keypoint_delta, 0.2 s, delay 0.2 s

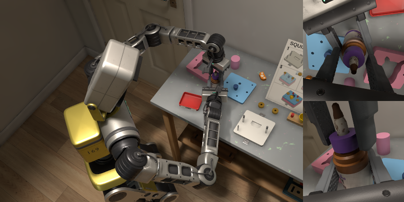R 101 1302 965, 16 10 98, 99 0 -16, 43. L 99 1253 950, 0 100 0, -73 0 69, 44. Base. Camera 1409, -13 82 55, 99 15 0

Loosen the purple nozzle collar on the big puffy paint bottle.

R500499500511501498489501502 L500500500517501485482501515 B500500500
